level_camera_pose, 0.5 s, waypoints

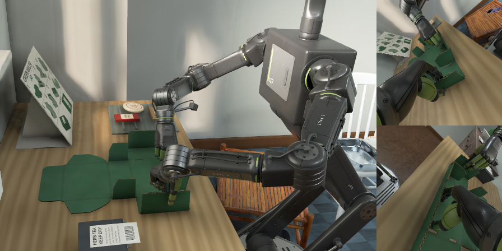R -14 717 1230, -3 99 11, 20 11 -97, 64, tips 15 7 124, 24 86 126, 7 86 125, -10 41 66, -21 39 59. L -5 683 975, -2 100 6, 25 7 -96, 17, tips 15 -27 124, 23 -59 125, 6 -59 125, -10 -40 66, -21 -39 59. Base. Camera 739, 3 42 91, 100 -7 0
R496679558497599511520511403064t500500500i500500500m500500500r500500500l500500500 L499671494498600506525507404017t500500500i500500500m500500500r500500500l500500500 B500500500

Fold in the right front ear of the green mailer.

R497683559497599515520516403068i501505499m500503501 L499671494498600506525507404010t500501500i500509500m500507500r500501499
